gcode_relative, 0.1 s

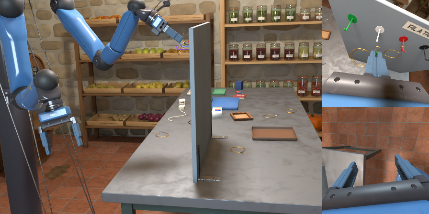R 403 -491 983, 29 -20 -94, -93 -28 -23, 94. L 688 33 1281, 78 2 -62, 13 -98 13, 4. Base. Camera 1017 -1584 1394, -24 94 -24, 97 24 -5

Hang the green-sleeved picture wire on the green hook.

T2 G91 G1 X-0.7 Y21.5 Z0.5 A0.0 B0.0 C0.0 S0.0
